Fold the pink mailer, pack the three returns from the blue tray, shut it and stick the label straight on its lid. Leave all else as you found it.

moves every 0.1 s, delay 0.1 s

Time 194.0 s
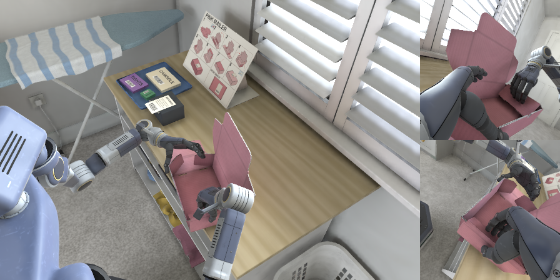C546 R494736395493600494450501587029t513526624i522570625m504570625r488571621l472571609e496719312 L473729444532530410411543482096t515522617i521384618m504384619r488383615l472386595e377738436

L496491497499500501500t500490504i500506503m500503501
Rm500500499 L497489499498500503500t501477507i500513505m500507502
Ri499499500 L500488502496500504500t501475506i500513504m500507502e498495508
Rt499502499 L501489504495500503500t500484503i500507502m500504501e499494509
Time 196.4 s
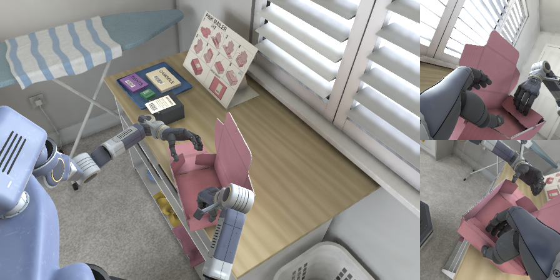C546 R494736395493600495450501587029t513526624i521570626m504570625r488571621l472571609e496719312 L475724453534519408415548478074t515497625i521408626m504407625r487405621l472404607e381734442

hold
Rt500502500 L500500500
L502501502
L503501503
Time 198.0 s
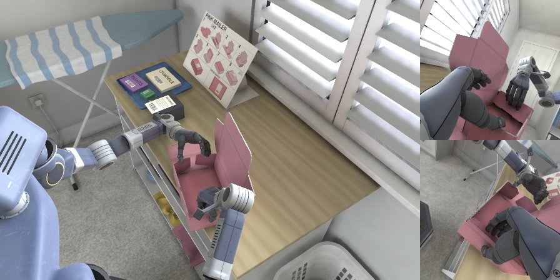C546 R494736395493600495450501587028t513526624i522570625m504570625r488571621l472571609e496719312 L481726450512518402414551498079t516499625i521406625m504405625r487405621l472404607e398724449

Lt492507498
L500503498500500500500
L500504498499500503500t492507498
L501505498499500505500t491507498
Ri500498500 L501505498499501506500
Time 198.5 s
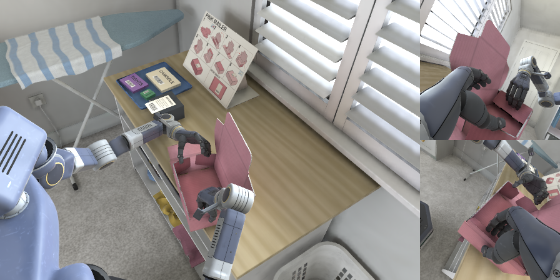C546 R494736395493600495450501587028t513526624i521570625m504570625r488571621l472571609e496719312 L481727450511517402412547498079t516500625i521406625m504405625r487405621l472404607e398724449

L500506498499501506500t491508498
L500506499500500505500
L499506499500500505500t491507497
L498506499499500505500
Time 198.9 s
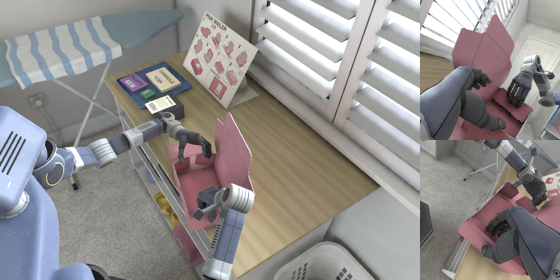C546 R494736395493600495450501587028t513526624i521570625m504570625r488571621l472571609e496719312 L481727451509518402408539499081t515502624i521406625m504405625r487404621l475403606e398723450

L497507499499500504500l497502501
Rt500501499i501498499 L498507498500500503500l496502501e497500501
Lt496509499i500502501m500501500e497500501
L499507498t500492502i500512501m500507500l496501501
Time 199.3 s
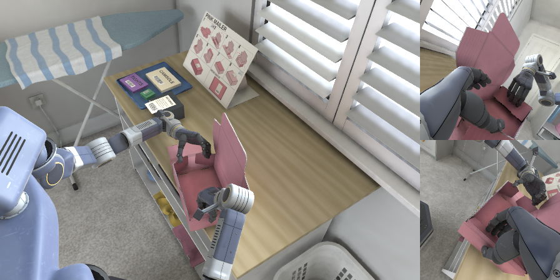C546 R494736395493600495450501587029t513525624i521569625m504570625r488571621l472571609e496720312 L481727451508519402407536499082t514503624i521406625m504406625r488404621l476403606e396722451

Rt500503500 Lt501470500i500522500m500512499
Lt501463501l496501501
Ri500499501 Lt501478499i500504500m500502500
Lt500514499i500489500r499509500l496510504
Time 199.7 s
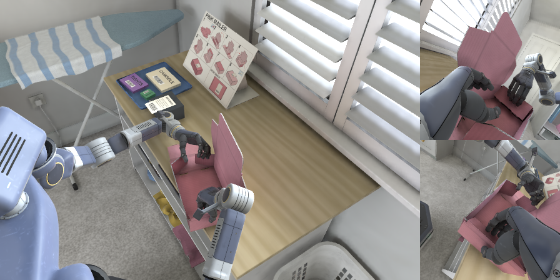C546 R494736395493600495450501587029t513525624i522569625m504570625r488571621l472571609e496719312 L481728451509519402407537499035t516471625i521426626m504416625r488404621l477403606e396723451

Lt499530499i500480500m500489501r499501500l495503502
Rt500503499 Li500484499m500490500r499498500l494501501
Ll492498500
Ri499499500 Lt500507499l492498500
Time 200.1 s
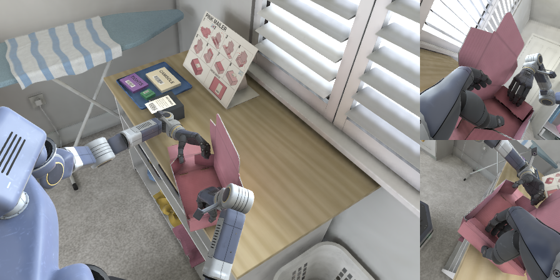C546 R494736395493600495450501587029t513526624i521569626m504570625r488571621l472571609e496719312 L481728451509519402407537499078t515499625i521406625m504406625r488405621l477405607e396723451

Rt500504500 Ll491499500
Ll491499500
Ri500499499 Ll491499500
Lt500499500
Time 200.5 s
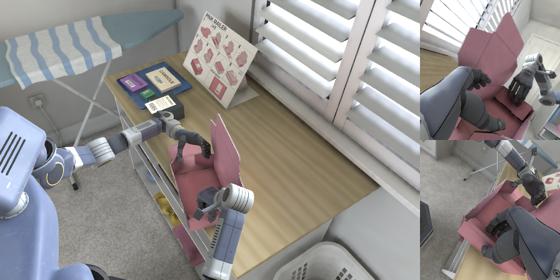C546 R494736395493600495450501587028t513526624i521570625m504570625r488571621l472571609e496719312 L481728451509519402407538499082t515503624i521406625m504405625r487404621l476404607e396723451

Rt500503499 L500504498498500503500t500502500i500496500m500497500r500497500l491497499
L502502498498500509500t500505500i500494500m500493500r500494500l490494497
L503499499498501515500i500494500r500496500
L502500499498502513500r500497500l490495497
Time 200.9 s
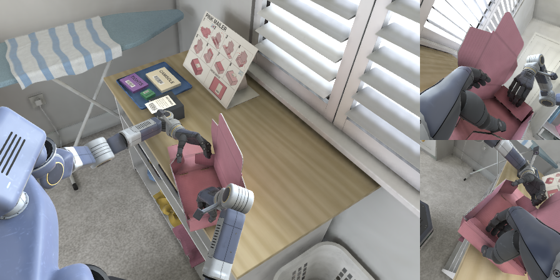C546 R494736395493600495450501587029t513526624i521570625m504570625r488571621l472571609e496719312 L481727451507519402404529499093t515507624i521400625m504399625r488399621l475400605e395722452

Ri501499500 L500502499498504507500l490495497
L499504499499505504500
L498504498499505503500l490496497
L498504498499505503500l490497498
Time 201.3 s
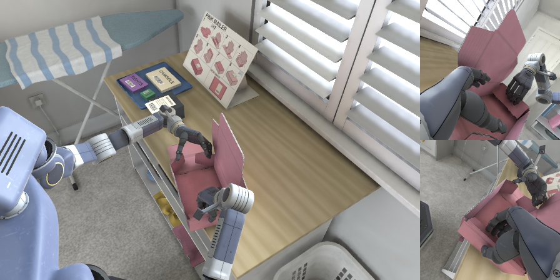C546 R494736395493600495450501587029t513526624i521570625m504570625r488571621l472571609e496719312 L480726451501519402403525504094t515508624i521399625m504398625r488398621l474398603e398719453

Ri500498500 L498504499499505503500l490497498
Ll490498498
Rt499502499
Ll490499499
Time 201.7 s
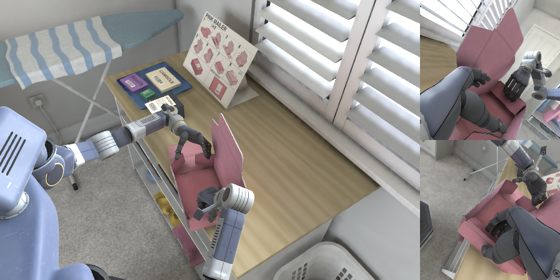C546 R494736395493600495450501587029t513526624i521570625m504570625r488571621l472571609e496719312 L480726452497519402403525508094t515508624i521399625m504398625r488398621l473397603e400717454

hold
Ri499498500 Lt500503500i500498500m500498500r500498500l490497498
L499505498498500503500l490496497
L498506498497500502500m500498500r500498500l491496497
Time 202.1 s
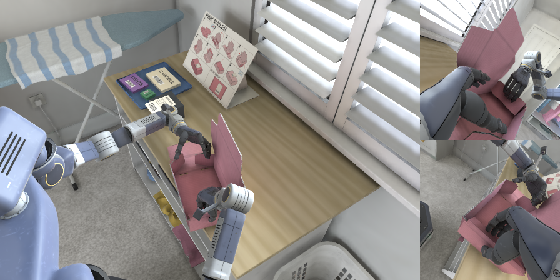C546 R494736395493600495450501587029t513526624i521570625m504570625r488571621l472571609e496720312 L480726452497518402403525508096t515510624i521396625m504397625r488396621l473397603e400717454

L498507497497501500500l492497497
L499507497497501500500
Rt500503500 L499507498498500501500l493498498
L499506498498500500500l493498498
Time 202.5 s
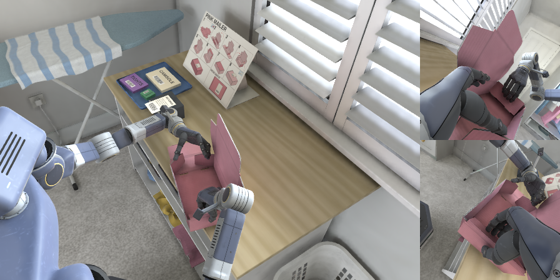C546 R494736395493600495450501587029t513526624i521570625m504570625r488571621l472571609e496720312 L479727451497516401405529507096t516510624i521397625m504396625r488395621l474396602e401718453

Ri501498499 L499506498498500500500
L500507498499500500500t498499500i500501500m500502500r500502500l494501500
L500507498499500500500l496500500
L500506497499499500500t496498500i500502500m500503500r500503500l495502501
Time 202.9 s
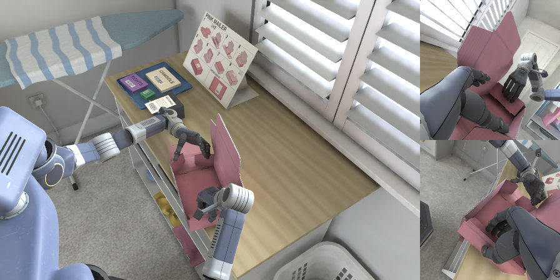C546 R494736395493600495450501587028t513526624i521570625m504570625r488571621l472571609e496719312 L479727452498516401406533507095t519508624i521398625m504398625r488397621l475398603e401718453

L500506497499499500500t496495501i500503501m500501500l496502501
L500506497499499499500t495495501i500503501m500501500r500503500l497502502
Lm500501500
L501506498500499499500r499504500l496501501
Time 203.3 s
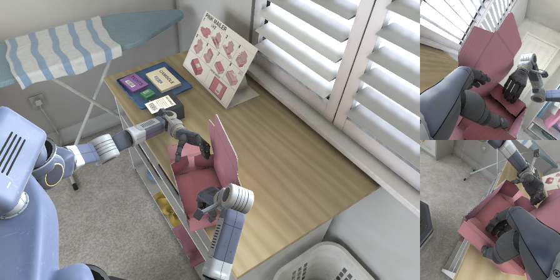C546 R494736395493600495450501587029t513526624i521570625m504570625r488571621l472571609e496719312 L479728451501515401407535505086t521501626i521401626m504399625r488400621l477401605e401720452

L501506498500499499500i500501500
Ri499498500 L500506497499499499500
L500506497
hold
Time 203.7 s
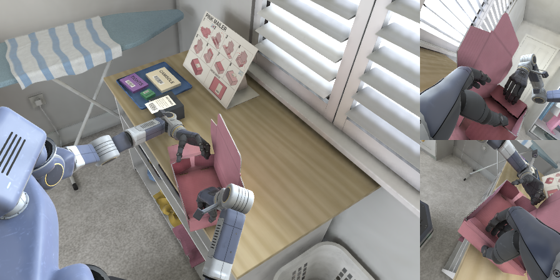C546 R494736395493600495450501587029t513526624i521570625m504570625r488571621l472571609e496719312 L479728451502515401408538504083t522498626i521402626m504400625r488402621l477402605e401720451

Lt493503499
hold
hold
Lt493503499m500501500
R500501500501501500500t500505499i500496500m500498500r500498500l500498500
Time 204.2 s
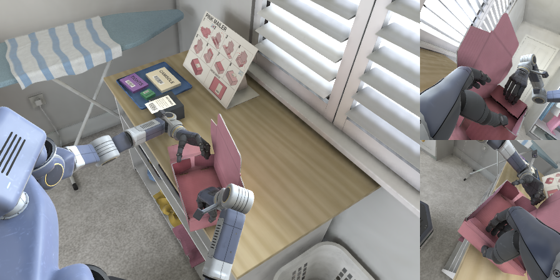C546 R494736395493600495450501587029t513526624i521570625m504570625r488571621l472571609e496719312 L480728451503515401408538504082t522498626i521402626m504400625r488402621l477402605e401720451

R500503499504505498500 Lt493502499i500501500
R500505499508509496500t500505499i501496500r500498500 Lm500501500
R499508499507513496500t500505499 Li500501500
R500511499502514497500 Lt494502500i500501500
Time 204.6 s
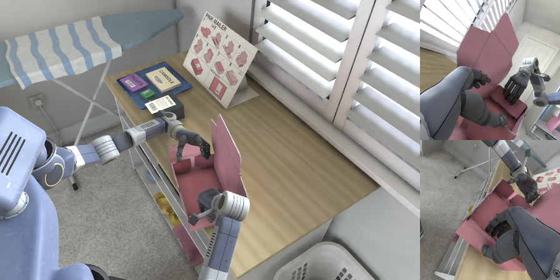C546 R494737395497600504461496592024t513528624i522567625m504568625r488569621l472569609e491725307 L479728451503515401408538504080t521497626i521403626m504401625r488402621l477402605e401720451

R500508500500509499500 Lm500501501
Lm500501500
Lt494502499m500501500
Rt500503500i499498500
R500502500499500499500i499498499
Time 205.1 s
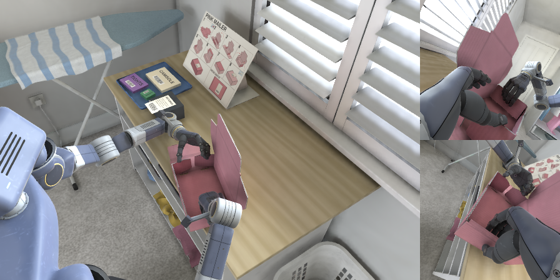C546 R494739395499600504469496595024t513529624i522567626m504568625r488569621l472569609e490727306 L479728451503515401408539504078t521496626i521404626m504402625r488402621l477402605e401720451

R500506500497501499500i499499499 Li500501500m500501500
R500511501494501498500 Lt494502500
R500511501490501497500t500502500
R499509501488501496500t502501500i500501500m500501500r500498500
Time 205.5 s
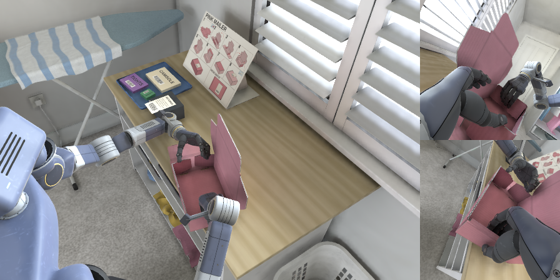C546 R494743395502600494470506595023t513529624i521567625m504568625r488569621l472569609e491726308 L479728451503515401408539504077t521496626i521405626m504403625r488402621l477402605e401720451

R499506501492500497500t503499500i500499500m500499500 Lt494502499
R499504501498500499500t502500500i500501500m500497500r500498500l500498500
R499502500503500501500t501510498i500497500m500498500r500496500l500497500
R499502499505500502500t502524493i500490498m500496499 L500505498i500501500m500501500
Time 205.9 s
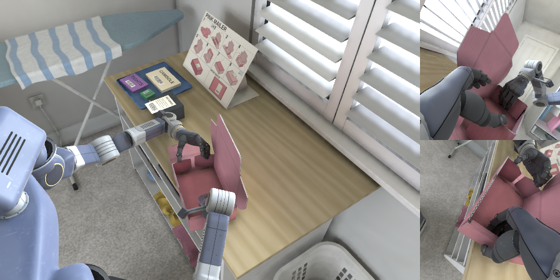C546 R494745396504599489471511595024t515528624i521567625m504567625r488566621l472567609e492725310 L479728451503515401408539504077t521496625i521405626m504403625r488402621l477402605e401720451

R499502499505500502500t504537483i500482494m500493497 Lt494503500
R499501499505500501500t505541478i499481492m501490496 Lt494504499i500500499
R499500500505500501500t504530483i499484493 Li500499499
R500499499505500502500t504528485i499480492m500492497r500498500l500497500 Lt494505499
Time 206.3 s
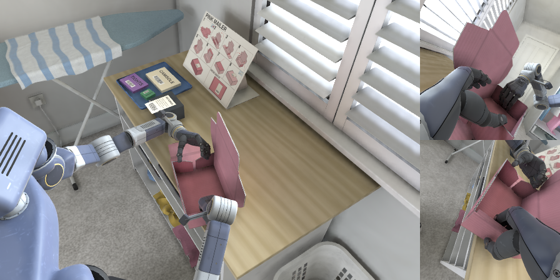C546 R494745395501600496471504596004t515543620i520561623m504562623r488564621l472566609e489728306 L480728451502515401408538504076t521496625i521406625m504404625r488402621l476402605e401720451

R501499498505499502500m500491497r500497500 Li500499500
R501498497505500501500t504528484i500478491m500489496r500496500l500496500
R502498496505500501500t504528484i501477490r500494498 Li500499500
R503498494505500501500i501476490m501487495r500493497l500498500 Lt494506499
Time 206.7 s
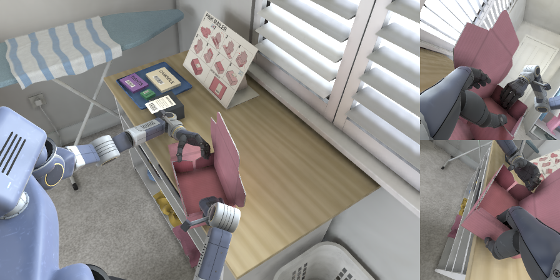C546 R494745394499600504470496595003t514544620i520562624m504562624r487562622l472563610e486731304 L480728451503515401408538503077t521496625i521405625m504404625r488402621l476402605e401720451

R503498495503500501500r501493497l501496499
hold
R500499498500500500500t501530483i490479490m500490495r501496499
hold
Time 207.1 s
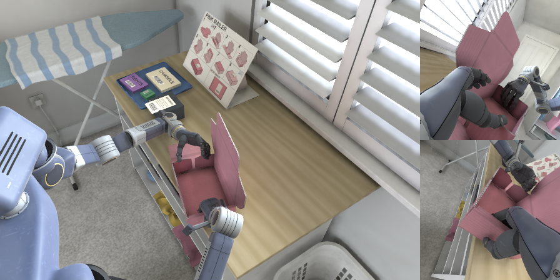C546 R495745394498600507471493595003t517542621i528560624m504560624r488560621l473561609e485732302 L480728451502515401408538504078t521497625i521404625m504404625r488402621l476402605e401720451

Rt500530483i492478489l501498500
hold
Rm501489495r500495498l503497499
Ri504479491l503498499
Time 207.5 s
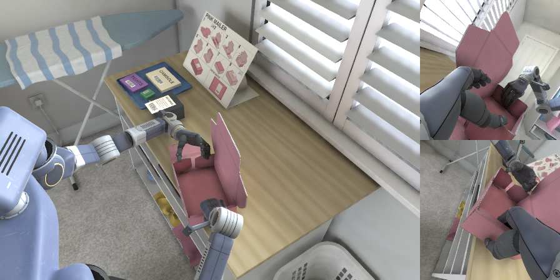C546 R495744393498600507470493595003t513542621i516560624m504560624r488561621l473561609e485732302 L480728451502515401408538504078t521497625i521404625m504404625r488402621l476402605e401720451

R500500500
R500502501t504530484l501499499
R498503502t502524488i499483493m500491496l500499500
R498502501t500510496i499494498m500497499r500499500l499500500
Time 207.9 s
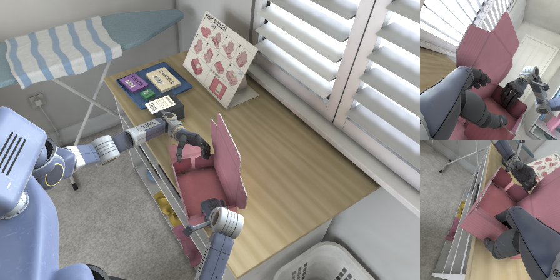C546 R495745393498600507470493595003t515541622i521559624m504560624r488560621l474561609e485732302 L480728451502515401408538504079t521497625i521404625m504404625r488402621l476402605e401720451

Rt499500499i499501500m500501500r500501500l500501500
Rt499499499i500503500m500503500r500503500l500502500
Rt500498500i500504500m500504500r500504500l500504500
Rt500498500i500504500m500504500r500505500l500505500
